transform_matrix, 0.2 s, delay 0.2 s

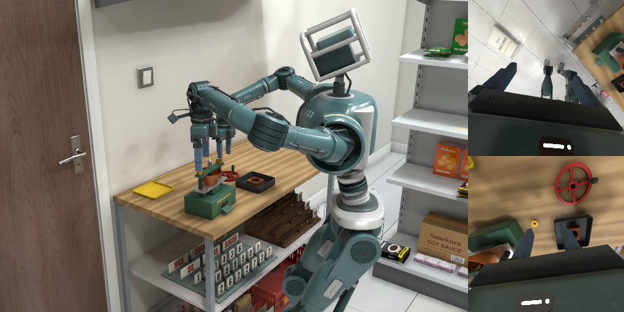R 456 -350 155, 0 -1 -100, -47 -88 1, 51. L 442 238 354, 0 0 -100, 0 -100 0, 110. Base. Camera 184 1636 904, 11 -93 -35, -99 -11 0
right matrix: 0.885 -0.466 -0.004 0.456 -0.467 -0.884 -0.006 -0.350 -0.001 0.008 -1.000 0.155; gripper: 0.051
left matrix: 1.000 -0.001 0.000 0.442 -0.001 -1.000 0.000 0.238 0.000 0.000 -1.000 0.354; gripper: 0.110
base: 0.000 0.000 0.000

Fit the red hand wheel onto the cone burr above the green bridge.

right matrix: 0.993 0.115 -0.004 0.455 0.115 -0.993 -0.006 -0.433 -0.005 0.005 -1.000 0.087
